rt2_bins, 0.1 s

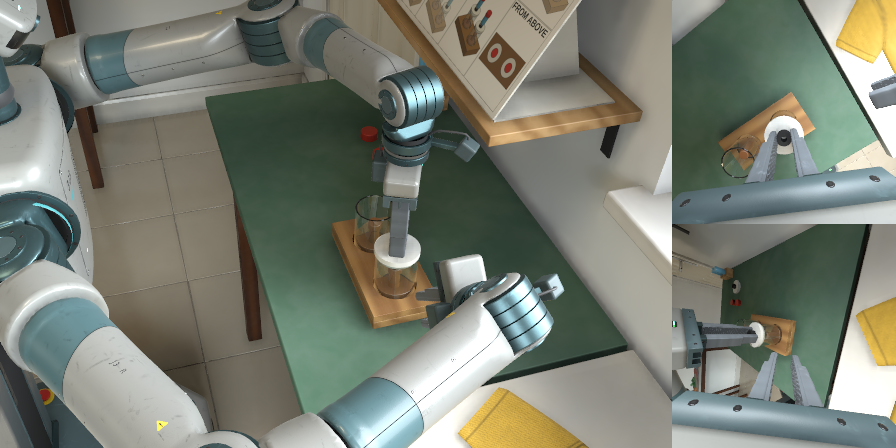R 579 -344 945, 0 71 -71, 1 -71 -71, 26. L 592 -184 924, 0 0 -100, -43 -90 0, 25. Base. Camera 251 -992 1720, 21 72 -66, 96 -27 1

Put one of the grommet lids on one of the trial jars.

0 128 128 128 128 128 128 204 128 128 131 128 128 128 253 128 128 128
